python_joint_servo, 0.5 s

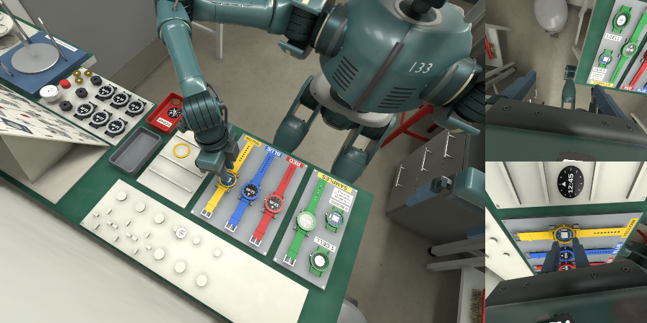R joints 102 55 -103 107 -72 75 -55, 437 -197 52, -4 27 -96, -97 -22 -2, 25. L joints 106 60 -77 123 -68 107 -113, 343 232 179, 0 0 -100, 0 -100 0, 110. Torso joints 296. Base. Camera 676 -68 622, -44 -17 -88, -51 85 9
right.servo_j([1.772, 0.960, -1.791, 1.861, -1.265, 1.306, -0.953])
right.gripper.move(0.025)
left.servo_j([1.843, 1.042, -1.350, 2.143, -1.195, 1.870, -1.968])
left.gripper.move(0.110)
torso.move(0.296)
base.move(0.000, 0.000, 0.000)

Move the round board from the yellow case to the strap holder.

right.servo_j([1.756, 0.971, -1.834, 1.872, -1.261, 1.193, -0.784])
left.servo_j([1.845, 1.041, -1.349, 2.141, -1.192, 1.872, -1.968])
torso.move(0.295)
